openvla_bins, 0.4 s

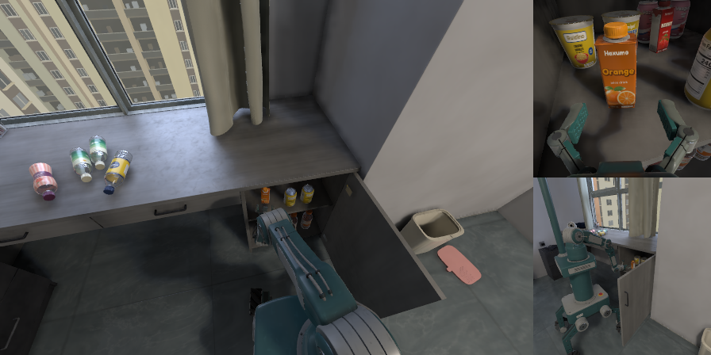R -7 152 1150, 6 -67 74, 100 5 -3, 70. Base. Head 0 50. Camera 1040, 0 -64 -77

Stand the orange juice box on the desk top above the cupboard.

130 100 150 128 128 128 253 128 128 128 128 128
